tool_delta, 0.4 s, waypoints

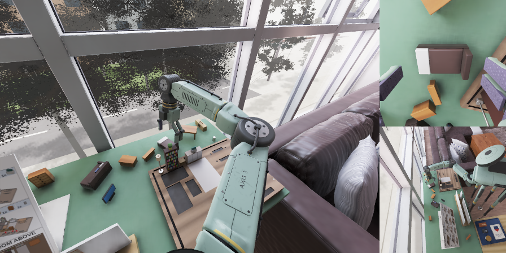R -100 451 530, -9 99 -10, 75 0 -66, 116. Base. Head -4 37. Camera 530, 0 60 80, 100 0 0

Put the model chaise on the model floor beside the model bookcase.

R509500556500500499499 B500500500
